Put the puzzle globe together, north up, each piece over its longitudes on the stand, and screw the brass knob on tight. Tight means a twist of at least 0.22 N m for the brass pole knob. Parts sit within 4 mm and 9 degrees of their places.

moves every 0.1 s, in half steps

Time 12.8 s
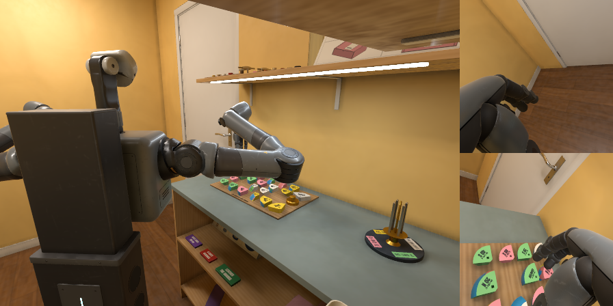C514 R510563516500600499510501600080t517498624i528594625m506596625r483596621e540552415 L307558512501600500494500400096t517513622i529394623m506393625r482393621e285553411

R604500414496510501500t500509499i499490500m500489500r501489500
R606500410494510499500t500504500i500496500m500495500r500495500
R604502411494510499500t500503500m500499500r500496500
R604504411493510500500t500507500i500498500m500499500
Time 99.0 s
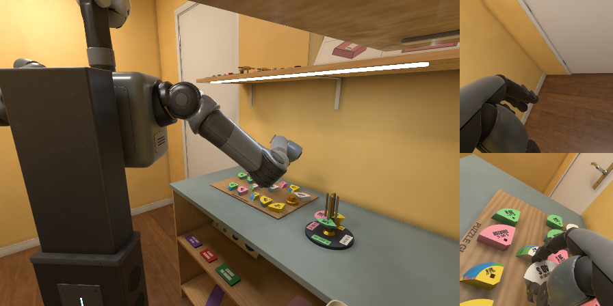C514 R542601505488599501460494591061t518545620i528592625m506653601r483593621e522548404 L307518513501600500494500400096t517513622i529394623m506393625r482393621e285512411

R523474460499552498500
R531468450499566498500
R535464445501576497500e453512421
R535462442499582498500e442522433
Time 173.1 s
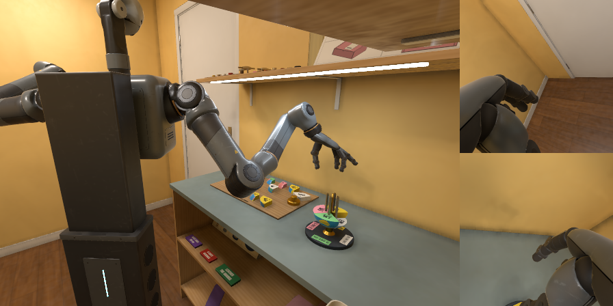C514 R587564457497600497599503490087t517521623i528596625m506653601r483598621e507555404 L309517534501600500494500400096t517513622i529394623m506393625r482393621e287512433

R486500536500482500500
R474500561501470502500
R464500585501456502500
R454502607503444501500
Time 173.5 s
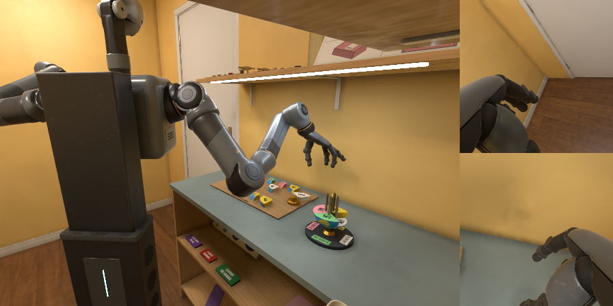C514 R582564470497600496599503513087t517521623i528596625m506653601r483598621e508556406 L309518534501600500494500400096t517513622i529394623m506393625r482393621e287512433

R449508620503438501500e519496521
R447518624502436503500e523494523
R449530623502436503500
R450540622502438503500
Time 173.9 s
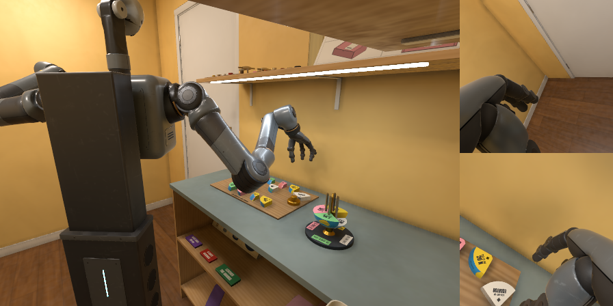C514 R570568497498600496582504558087t517521623i528596625m506653601r483598621e513555412 L309518534501600500494500400096t517513622i529394623m506393625r482393621e287512433

R451546619502438503500
R450550617502438503500
R450552617502438503500
R451554619502438503500
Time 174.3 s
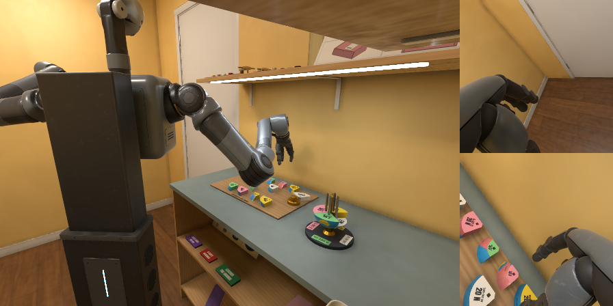C514 R559578523498600495546506589087t517521623i528596625m506653601r483598621e518554424 L309518534501600500494500400096t517513622i529394623m506393625r482393621e287512433

R451552619502440503500
R451552619502440503500
R452552621502438503500
R451550619501440502500
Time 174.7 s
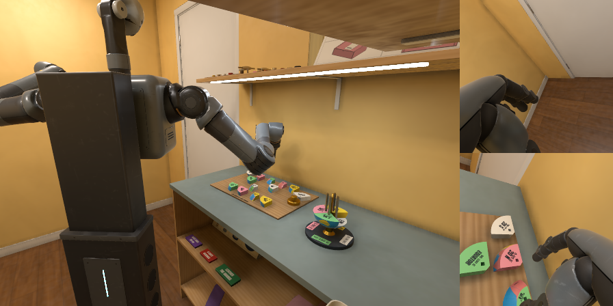C514 R548590549498600493501507600087t517521623i528596625m506653601r483598621e522551445 L309518534501600500494500400096t517513622i529394623m506393625r482393621e287512433

R452550618501442502500
R457546607501446502500
R463538591501454502500
R472526565501466502500
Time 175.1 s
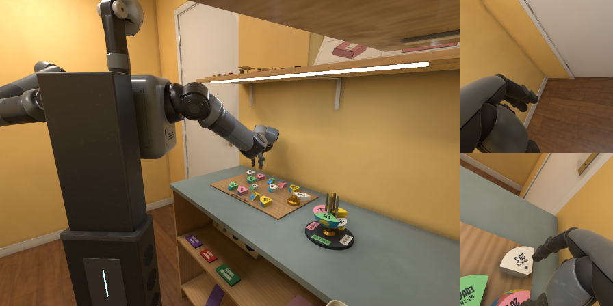C514 R538600573499600492461507592087t517521623i528596625m506653601r483598621e517544473 L309518534501600500494500400096t517513622i529394623m506393625r482393621e287512433

R482514541500478500500
R492506517502490499500
R498502504
hold
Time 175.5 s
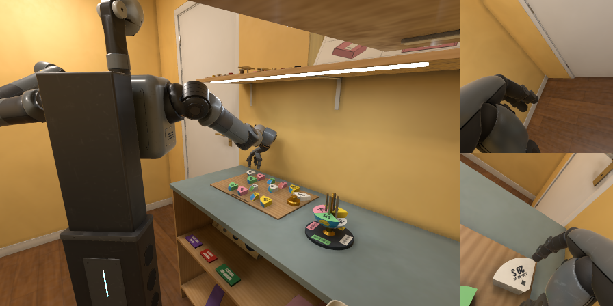C514 R536602578500600493452507587087t517521623i528596625m506653601r483598621e513539483 L309518534501600500494500400096t517513622i529394623m506393625r482393621e287512433

hold
R490506500
R480512499
R472522498500498500500
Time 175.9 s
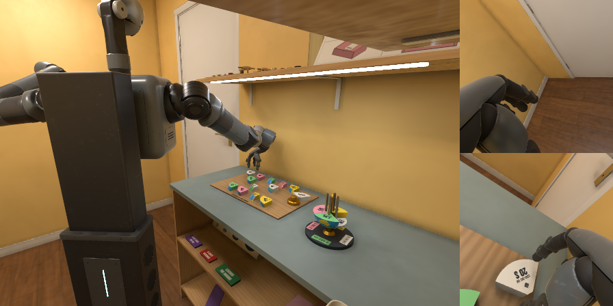C514 R534604578500600493452506587087t517521623i528596625m506653601r483598621e513541481 L309518534501600500494500400096t517513622i529394623m506393625r482393621e287512433

R472528498
R479532498
R490530500
R498522501
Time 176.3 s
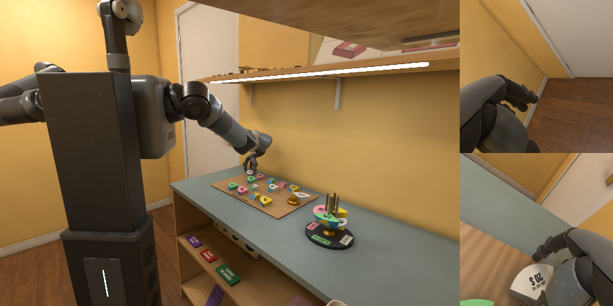C514 R529610578500600493451506587087t517521623i528596625m506653601r483598621e511544481 L309518534501600500494500400096t517513622i529394623m506393625r482393621e287512433

R500516500
hold
hold
hold
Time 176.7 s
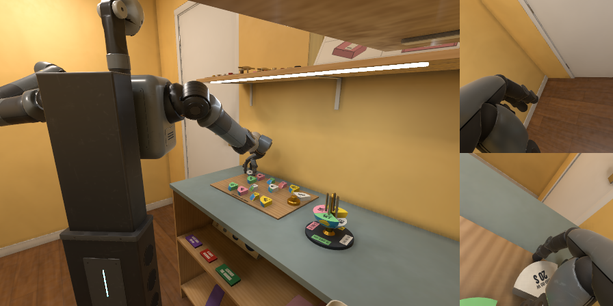C514 R529612578500600493451506587087t517521623i528596625m506653601r483598621e510544482 L309518534501600500494500400096t517513622i529394623m506393625r482393621e287512433

R500500500t500511500i499493500r501491500
hold
Ri499494500r501492500
Rt500503500i500496500
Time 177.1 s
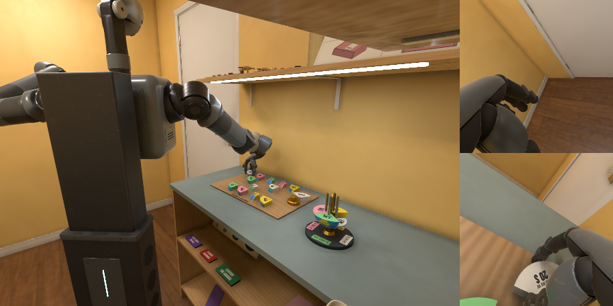C514 R529612578500600493451506587074t517531624i528590625m506653601r484590621e510544482 L309518534501600500494500400096t517513622i529394623m506393625r482393621e287512433

Rt500503500i500495500r500498499
Rt500504500i499494499r500497499
Rt501507499i499493499r500497499
Rt502509497
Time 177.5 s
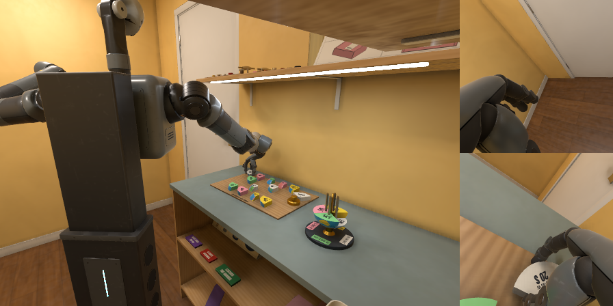C514 R529612578500600493451506587073t516530624i527587624m506653601r484587620e510544482 L309518534501600500494500400096t517513622i529394623m506393625r482393621e287512433

hold
Ri499495501r500499501
hold
hold
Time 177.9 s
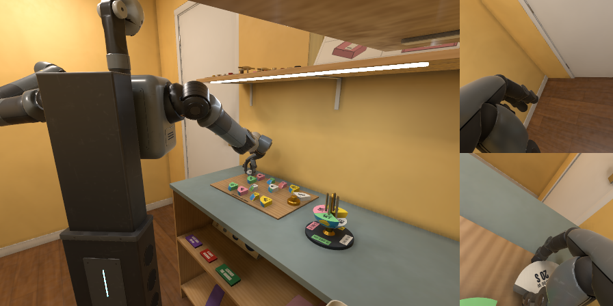C514 R529612578500600493451506587071t517533623i527588625m506653601r484587621e510544482 L309518534501600500494500400096t517513622i529394623m506393625r482393621e287512433

R500494500
R500488500
R500478500
R500470500
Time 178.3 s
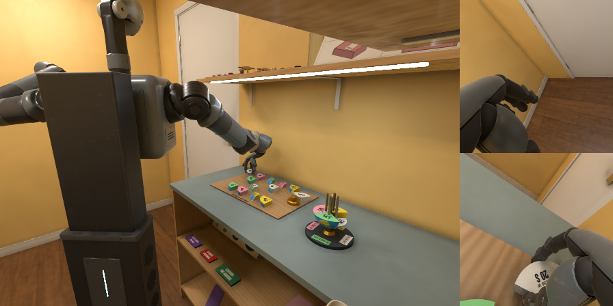C514 R529610578500600493451506587071t517533623i527588625m506653601r484587621e511544481 L309518534501600500494500400096t517513622i529394623m506393625r482393621e287512433

R502466499
R502468499
R500476500
R500484500
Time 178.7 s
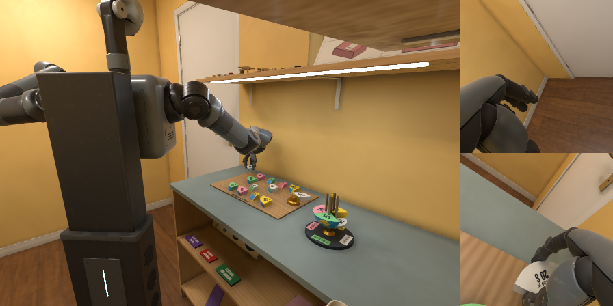C514 R529603578500600493451506587071t517533623i527588625m506653601r484587621e513543479 L309518534501600500494500400096t517513622i529394623m506393625r482393621e287512433

R500492500
hold
hold
hold
R500490500e499488503 L500490500e500490500
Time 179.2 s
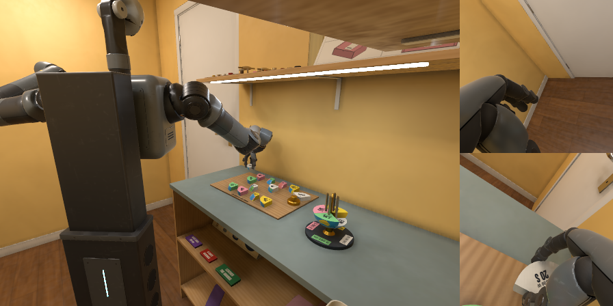C514 R529602578500600493451506587071t517533623i527588625m506653601r484587621e513543479 L309518534501600500494500400096t517513622i529394623m506393625r482393621e287512433

R500472500e499472503 L500472500e500472500
R500458500e498460501 L500458500e500460500
R499452498e500456500 L499452498e500454500
R499452498e500454500 L499454498e500454500
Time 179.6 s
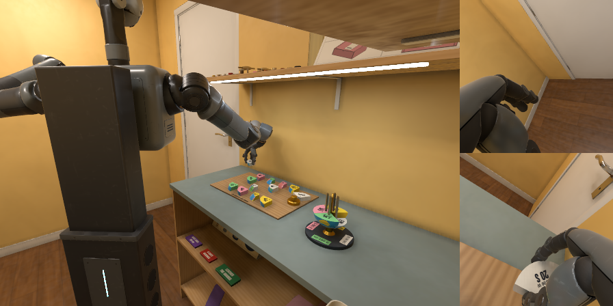C514 R529594578500600493451506587071t517533623i527588625m506653601r484587621e513536479 L309509534501600500494500400096t517513622i529394623m506393625r482393621e286504433

R500462500e499456503 L500462500e501458497
R500478500e499472503 L500478500e501474497
hold
hold
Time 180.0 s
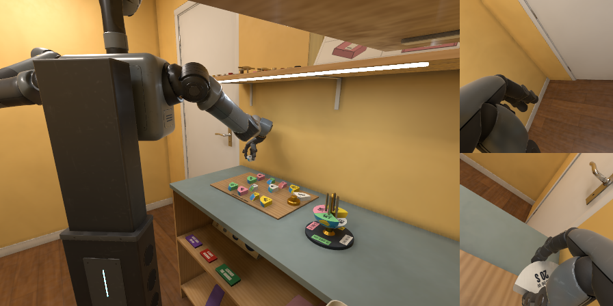C514 R529588578500600493451506587071t517533623i527588625m506653601r484587621e513529479 L309504534501600500494500400096t517513622i529394623m506393625r482393621e287498433

hold
hold
hold
R505496487500508500500
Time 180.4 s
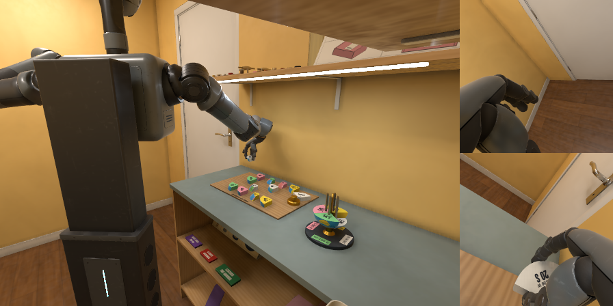C514 R529588578500600493452506587071t517533623i527588625m506653601r484587621e513530479 L309504534501600500494500400096t517513622i529394623m506393625r482393621e287498433

R513494469500520500500
R523492445500538500500
R533488424500554500500
R538486403500568500500
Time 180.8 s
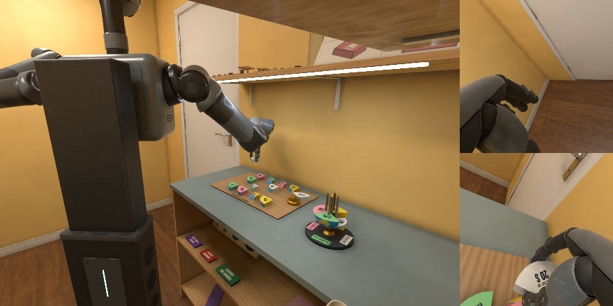C514 R535586564498600493483506598071t517533623i527588625m506653601r484587621e517537462 L309504534501600500494500400096t517513622i529394623m506393625r482393621e287498433

R544482392500576500500 L501498497
R547480388498580501500e484536385
R547482388497582499500
R547484388497582499500
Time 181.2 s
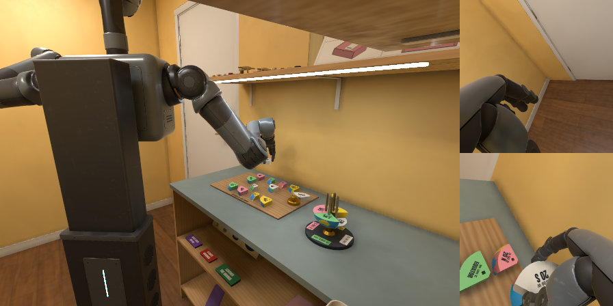C514 R545582539494600496543507590071t517533623i527588625m506653601r484587621e515544436 L309504534501600500494500400096t517513622i529394623m506393625r482393621e287498433

R548484387497582499500
R548484387497582499500
R548484387498582501500
R547484385498582501500
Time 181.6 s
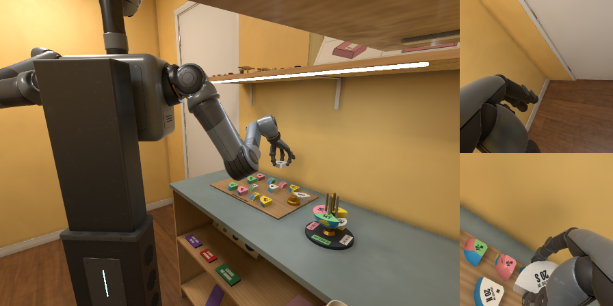C514 R556578515492600500588507548071t517533623i527588625m506653601r484587621e506549422 L309504534501600500494500400096t517513622i529394623m506393625r482393621e287498433

R547486385496582501500
R547486388496580501500
R547486388497580499500
R545486386497582502500
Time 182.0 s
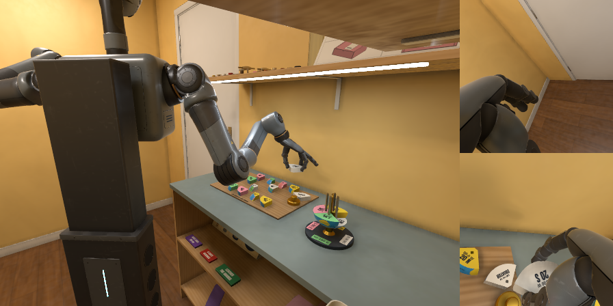C514 R567574490493600505599507488071t517533623i527588625m506653601r484587621e498552418 L309504534501600500494500400096t517513622i529394623m506393625r482393621e287498433

R545486386497582502500e492506510
R545486386497582502500e501502512
R547486388498582501500e508500519
R545490389498582501500e514500524
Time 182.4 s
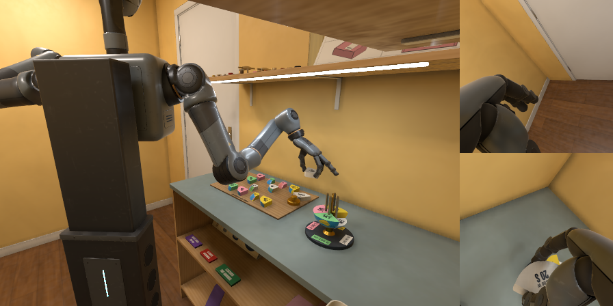C514 R577571465497600508573508432071t517533623i527588625m506653601r484587621e497553420 L309504534501600500494500400096t517513622i529394623m506393625r482393621e287498433

R548490387498582501500e517500539
R548492387498582501500e510508585
R545500389498582501500e516502611
R537510399498576504500e532488592
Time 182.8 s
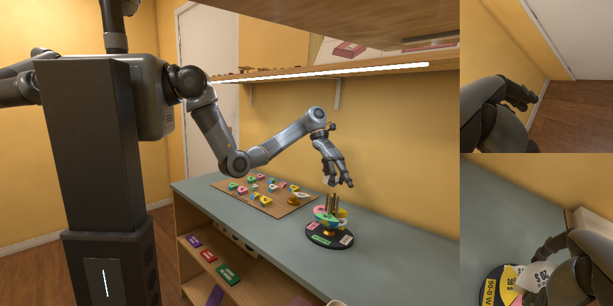C514 R588569440502600509520509402071t517533623i527588625m506653601r484587621e500554435 L309504534501600500494500400096t517513622i529394623m506393625r482393621e287498433

R535510410498566504500e546474563
R526510431499550503500e541474542
R517512457500534500500e528480530
R508512480498518501500e513488523
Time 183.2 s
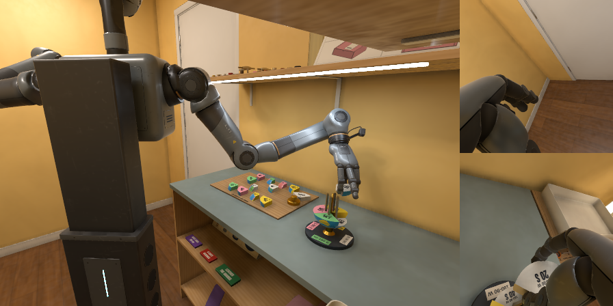C514 R593571426504600508486509401071t517533623i527588625m506653601r484587621e509549446 L309504534501600500494500400096t517513622i529394623m506393625r482393621e287498433

R501508494498506501500e504494517
hold
R499502503
hold
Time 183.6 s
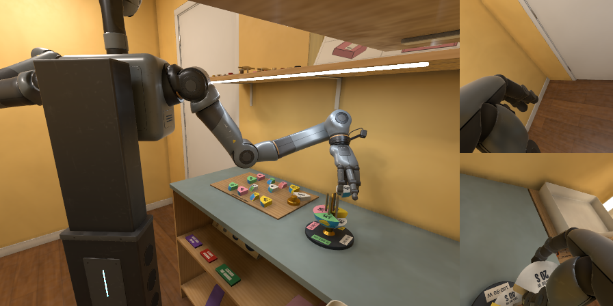C514 R593572426503600508485508401071t517533623i527588625m506653601r484587621e509548448 L309504534501600500494500400096t517513622i529394623m506393625r482393621e287498433

hold
R497504499
R496508501498498501500e496502512
R494512502497498502500e495500518
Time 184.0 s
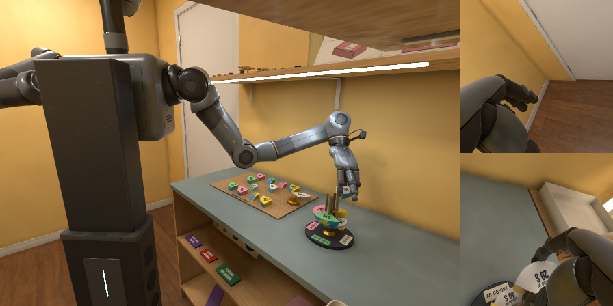C514 R592573426503600507486507401071t517533623i527588625m506653601r484587621e509548449 L309504534501600500494500400096t517513622i529394623m506393625r482393621e287498433

R494514502e496500515
R497512499498500501500e496500512
R499510498e499500513
R500512500e497500514
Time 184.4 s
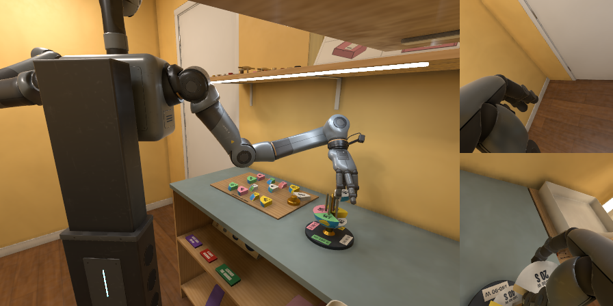C514 R592576426502600506486506401071t517533623i527588625m506653601r484587621e507548452 L309504534501600500494500400096t517513622i529394623m506393625r482393621e287498433

R498518501500498500500e495500511
R498532501
R500544500500496500500
R500550500500494500500
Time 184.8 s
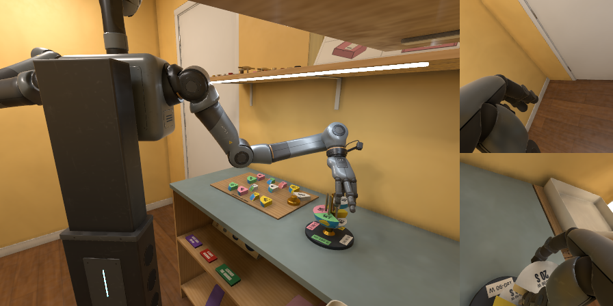C514 R592584426501600506488506401072t517532623i527588625m506653601r484587621e506549453 L309504534501600500494500400096t517513622i529394623m506393625r482393621e287498433

R500552500500494500500
R500546500500496500500
R500534500
R500520500
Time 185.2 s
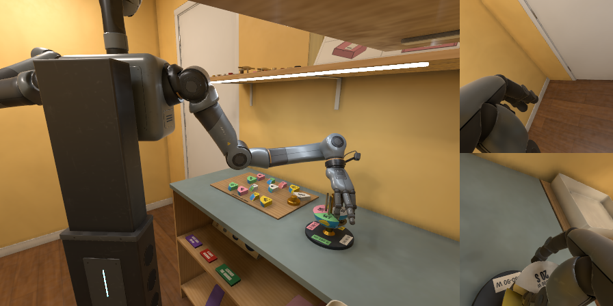C514 R592593427501600506491506401071t517532623i527588625m506653601r484587621e504550452 L309504534501600500494500400096t517513622i529394623m506393625r482393621e287498433

R500512500500498500500
R500506500
hold
hold
Rt500487500i501507500r499512500
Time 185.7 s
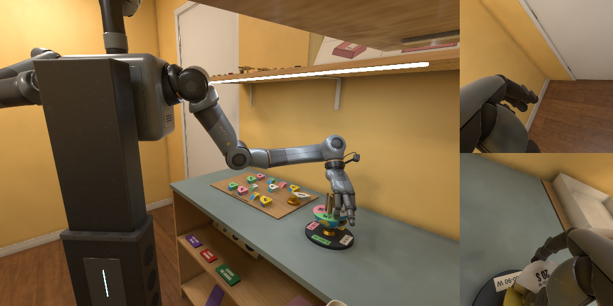C514 R592593427501600506492506401071t517533623i527588625m506653601r484587621e504550452 L309504534501600500494500400096t517513622i529394623m506393625r482393621e287498433

Rt500479499i501509500r498516498
Rt501480498i501511499r498516498
Rt500493500r499507499
Rt499504501i500501500r500498501
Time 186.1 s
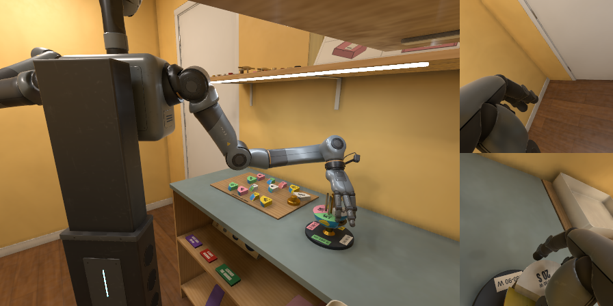C514 R592594426501600506492506401095t518514622i528599624m506653601r482604620e503550452 L309504534501600500494500400096t517513622i529394623m506393625r482393621e287498433

Rt499507502i500498501r501495501
Rt499506501r500495501
hold
hold
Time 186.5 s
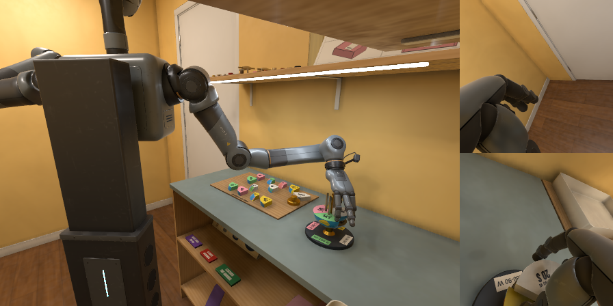C514 R592594426501600506492506401087t517521624i528597625m506653601r483598621e503550452 L309504534501600500494500400096t517513622i529394623m506393625r482393621e287498433

Rr501487501
hold
Rr501489500
Rr500495499
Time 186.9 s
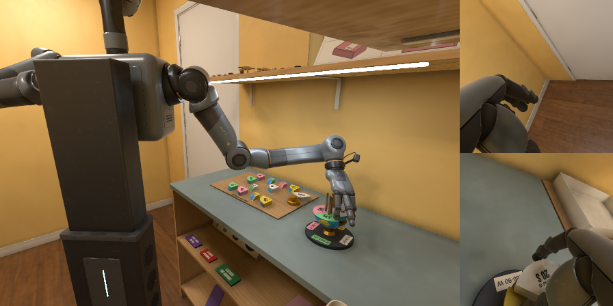C514 R592594426501600506492506401087t517522624i528597625m506653601r484586622e503550452 L309504534501600500494500400096t517513622i529394623m506393625r482393621e287498433

Rr500494498
Rr500494498
Rr500495498
Rr500499500
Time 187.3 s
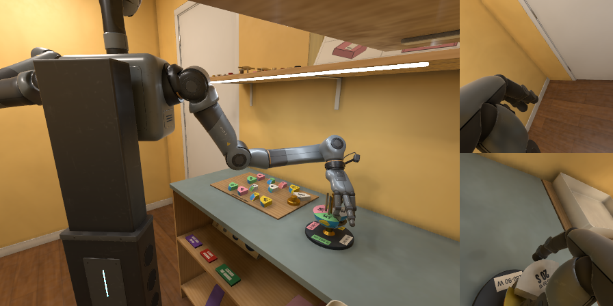C514 R592594427501600506492506401087t517522623i528597625m506653601r484580619e503550452 L309504534501600500494500400096t517513622i529394623m506393625r482393621e287498433

Rr500503502
Rr500505502
Rr500506502
Rr500502500
hold
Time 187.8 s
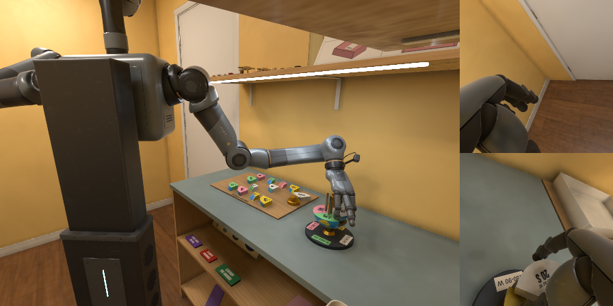C514 R592594427501600506492506401087t517521624i528597625m506653601r484585622e503550452 L309504534501600500494500400096t517513622i529394623m506393625r482393621e287498433

R498500497r500498499
R497500495
R496500491
R495500489
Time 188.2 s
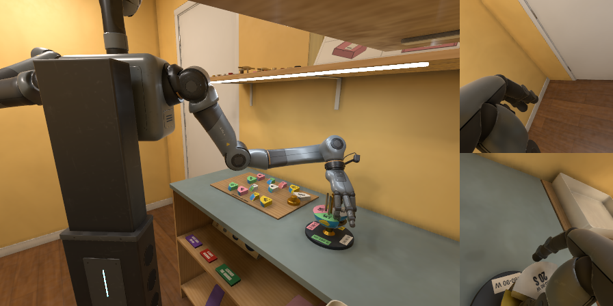C514 R591594425501600506492506401087t517522624i528597625m506653601r484584621e503551451 L309504534501600500494500400096t517513622i529394623m506393625r482393621e287498433

R496500491
R497500492500504500500
R498500497500506500500
R499500498500508500500
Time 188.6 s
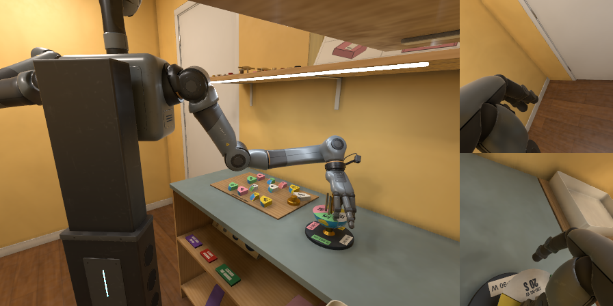C514 R590594424501600506489506401087t517521624i528597625m506653601r484584621e503551451 L309504534501600500494500400096t517513622i529394623m506393625r482393621e287498433

R499500498500508500500
R500500500500508500500
R500500500500508500500
R499500498500508500500
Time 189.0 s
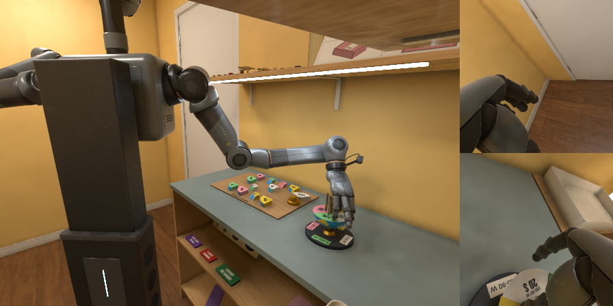C514 R590594424502600506482506402087t517521624i528597625m506653601r484584621e504550451 L309504534501600500494500400096t517513622i529394623m506393625r482393621e287498433

R499500498498508501500
R502500499498508501500
R502500499500508500500
R499500498500508500500
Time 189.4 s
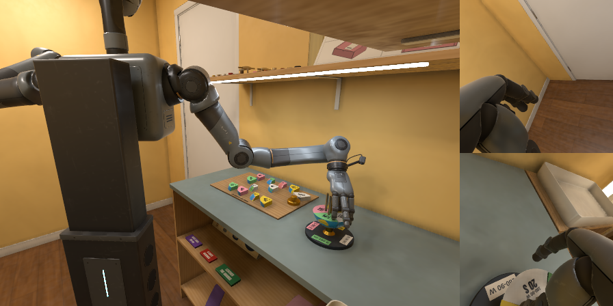C514 R590594423502600505476506403087t517521624i528597625m506653601r484584621e506549452 L309504534501600500494500400096t517513622i529394623m506393625r482393621e287498433

R499498498500508500500
R499498498500508500500
R500500500500506500500
R500502500500504500500
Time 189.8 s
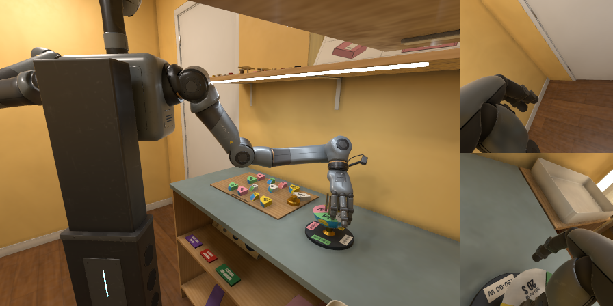C514 R590594423502600505471505404087t517521624i528597625m506653601r484584621e507548452 L309504534501600500494500400096t517513622i529394623m506393625r482393621e287498433

hold
hold
hold
R500490500
R500476500
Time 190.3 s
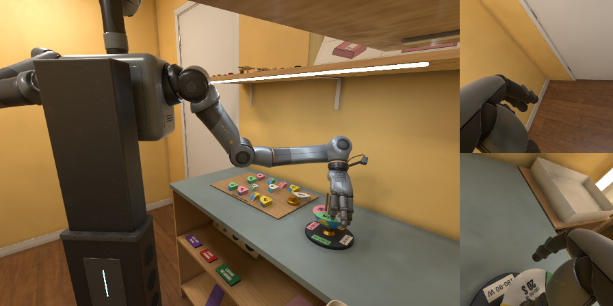C514 R590593423502600505471505404087t517521624i528597625m506653601r484584621e507548452 L309504534501600500494500400096t517513622i529394623m506393625r482393621e287498433

R500458500
R498442501
R498430504500498500500e509492516
R498424508500494500500
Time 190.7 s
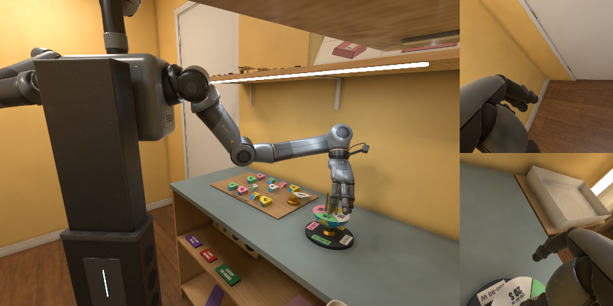C514 R590581424502600505472506404087t517521624i528597625m506653601r484584621e508547454 L309504534501600500494500400096t517513622i529394623m506393625r482393621e287498433

R495434525500480500500
R493450546500464500500
R487472570500448500500
R482488587500434500500
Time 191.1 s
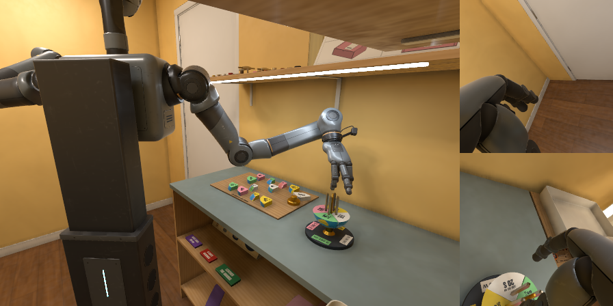C514 R588570433501600506497506400087t517521624i528597625m506653601r484584621e503549457 L309504534501600500494500400096t517513622i529394623m506393625r482393621e287498433

R482500597500424500500
R482508600502422499500
R482522600502422499500
R482538600502422499500
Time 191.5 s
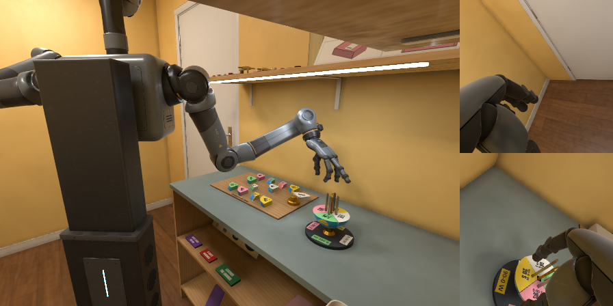C514 R584571455498600505554506416087t517521624i528597625m506653601r484584621e489555458 L309504534501600500494500400096t517513622i529394623m506393625r482393621e287498433

R482558597502424499500
R484576596503424501500e451516468
R484586596503424501500
R484588593503426501500
